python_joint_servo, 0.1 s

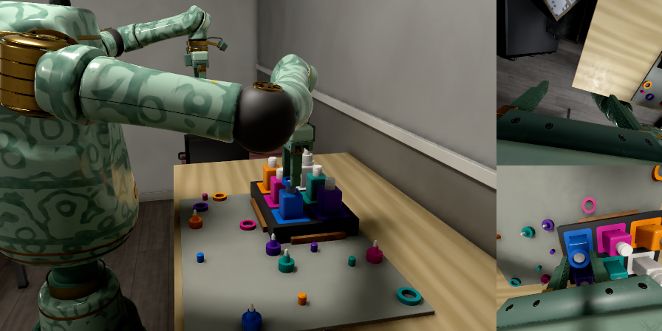R joints 83 26 -81 95 118 -116 -74, 479 -100 139, -1 0 -100, 0 100 0, 37. L joints 125 87 -106 112 141 -126 70, 367 458 253, 1 0 -100, 0 -100 0, 110. Torso joints 368. Base. Camera 196 -868 449, 22 92 -33, 97 -24 -2
right.servo_j([1.457, 0.461, -1.414, 1.657, 2.066, -2.023, -1.298])
right.gripper.move(0.037)
left.servo_j([2.174, 1.520, -1.851, 1.952, 2.454, -2.198, 1.215])
left.gripper.move(0.110)
torso.move(0.368)
base.move(0.000, 0.000, 0.000)

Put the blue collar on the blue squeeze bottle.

right.servo_j([1.433, 0.461, -1.414, 1.654, 2.035, -2.008, -1.310])
right.gripper.move(0.022)
